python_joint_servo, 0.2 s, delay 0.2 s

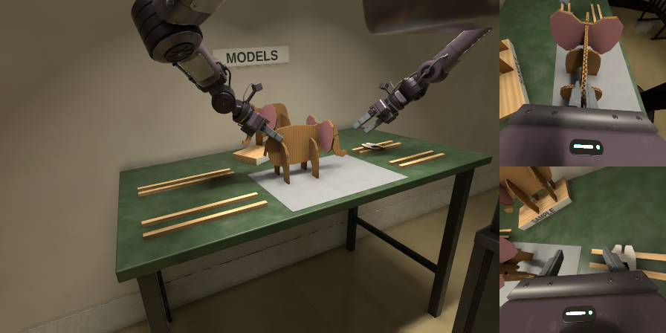R joints 61 69 -108 82 0 12 -79, 552 -367 104, 61 40 -69, 21 -91 -35, 76. L joints 57 31 -77 65 -57 25 -161, 517 35 143, -12 -76 -64, -99 15 0, 6. Torso joints 852. Base. Camera -210 461 363, 86 -38 -35, -43 -90 -7
right.servo_j([1.072, 1.210, -1.882, 1.422, -0.005, 0.217, -1.380])
right.gripper.move(0.076)
left.servo_j([0.992, 0.547, -1.338, 1.136, -1.002, 0.435, -2.818])
left.gripper.move(0.006)
torso.move(0.852)
base.move(0.000, 0.000, 0.000)

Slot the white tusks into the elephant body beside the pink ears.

right.servo_j([1.077, 1.125, -1.951, 1.369, -0.023, -0.189, -1.374])
left.servo_j([0.992, 0.548, -1.337, 1.138, -1.002, 0.436, -2.818])
left.gripper.move(0.000)
